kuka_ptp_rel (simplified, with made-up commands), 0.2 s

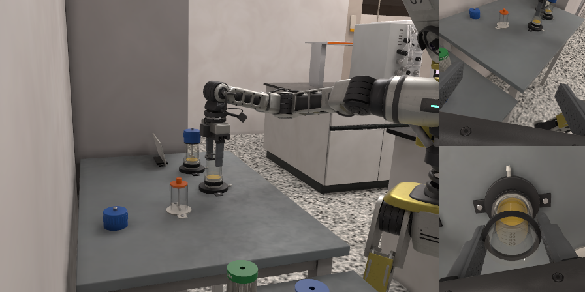R joints -55 65 68 99 -103 102 -167, 234 -593 96, 0 -1 -100, 47 88 0, 57. L joints 61 51 -44 110 124 -64 134, 405 67 278, -4 -92 -38, -100 7 -7, 110. Torso joints 409. Camera 1203 148 452, -78 -58 -25, -60 80 2

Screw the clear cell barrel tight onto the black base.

R: PTP_REL {A1 0.87, A2 -0.35, A3 -0.32, A4 0.24, A5 -0.59, A6 0.59, A7 10.87}
R: GRIP(52.3)
L: PTP_REL {A1 -0.02, A2 0.05, A3 0.03, A4 0.04, A5 0.03, A6 0.01, A7 -0.01}
